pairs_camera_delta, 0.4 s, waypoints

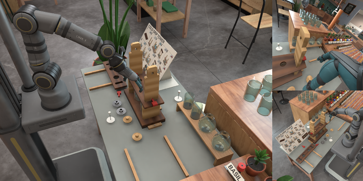R -15 -29 1077, 5 53 84, 81 47 -35, 81, tips 12 -9 104, 18 85 106, 3 88 105. Base. Camera 1011, -3 -74 -67

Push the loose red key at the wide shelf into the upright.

position x=-28 y=+58 z=+65 rotation rx=+38.5 ry=+25.5 rz=+52.2 grip=-1 thumb thumb_x=+0 thumb_y=+1 thumb_z=+0 index index_x=+0 index_y=+2 index_z=-1 middle middle_x=+0 middle_y=+0 middle_z=+0 | base forward=+0 left=+0 turn_left=+0.0
